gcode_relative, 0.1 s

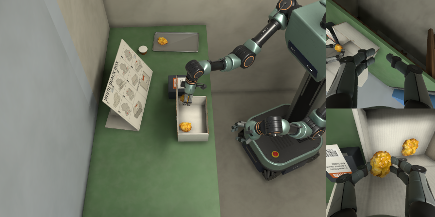R 683 -149 894, 17 -5 -98, 42 91 3, 37, tips 0 -27 145, 12 28 147, -12 27 146. L 556 157 910, 38 -47 -79, 6 87 -49, 25, tips 0 22 145, 12 -20 147, -12 -20 147. Base. Camera 1125 788 2368, -17 -53 -83, -92 39 -6

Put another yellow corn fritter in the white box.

T1 G91 G1 X5.4 Y9.3 Z-6.8 A-0.5 B0.2 C0.2 S21.7
T2 G91 G1 X0.0 Y0.0 Z0.0 A0.0 B0.0 C0.0 S24.6
